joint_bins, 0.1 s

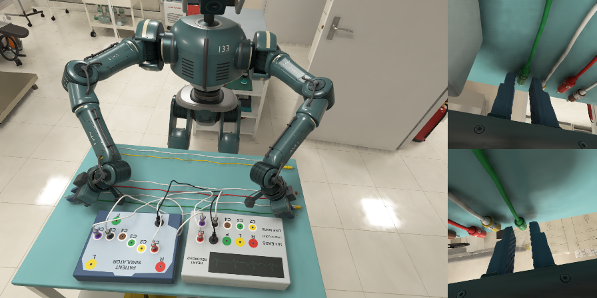R joints 94 26 -127 70 71 -95 -44, 551 -368 22, -2 -77 -63, 100 -1 -2, 19. L joints 97 27 -123 72 81 -88 -44, 557 314 23, 1 57 -82, -100 1 0, 20. Torso joints 368. Base. Camera 981 55 708, -71 4 -71, -3 100 9

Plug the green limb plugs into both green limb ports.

127 127 128 127 128 129 128 45 127 127 128 127 128 129 128 45 128 128 128 128
